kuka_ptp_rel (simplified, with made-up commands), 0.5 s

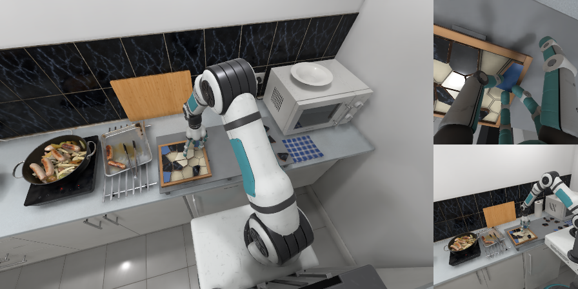R joints -14 44 98 0 38 140, 598 131 110, 0 0 -100, -59 -81 0, 24, tips 0 -20 147, 90 -29 144, 12 17 147, -12 15 147, -90 -29 145. Torso joints 861. Base. Camera 14 170 898, 57 -14 -81, -24 -97 0

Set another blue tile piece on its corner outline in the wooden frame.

PTP_REL {A1 -0.03, A2 0.80, A3 0.12, A4 0.01, A5 -0.92, A6 0.01}
GRIP(9.2)
SET_index({index_x 1.3, index_y -0.4, index_z -0.5})
SET_little({little_x -0.8, little_y -0.1, little_z -1.1})
